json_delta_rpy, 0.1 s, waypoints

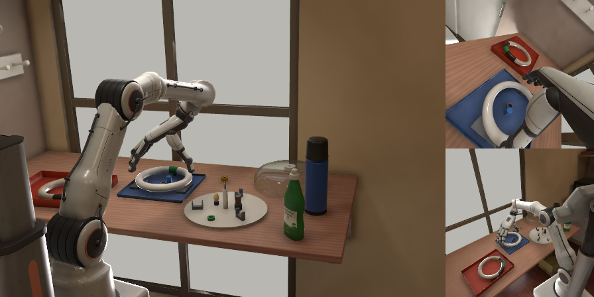R 611 115 824, -2 -1 -100, -33 95 0, 136, tips 21 -30 167, 33 172 165, 6 175 172, -21 178 161, -46 160 137. Base. Camera -749 -806 1433, 85 43 -31, 44 -90 -3

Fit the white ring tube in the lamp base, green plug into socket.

{"arm": {"position": {"x": 0.0, "y": 0.0, "z": -2.0}, "rotation": {"roll": 0.5, "pitch": 0.0, "yaw": 0.1}, "thumb": {"thumb_x": 0.0, "thumb_y": 1.0, "thumb_z": 0.1}, "index": {"index_x": 0.8, "index_y": 4.3, "index_z": -3.2}, "middle": {"middle_x": -0.1, "middle_y": 8.4, "middle_z": -1.9}, "ring": {"ring_x": -0.1, "ring_y": 0.9, "ring_z": -0.3}, "little": {"little_x": -1.1, "little_y": 3.5, "little_z": -3.5}}, "base": {"forward": -0.3, "left": -0.9, "turn_left": 0.0}}
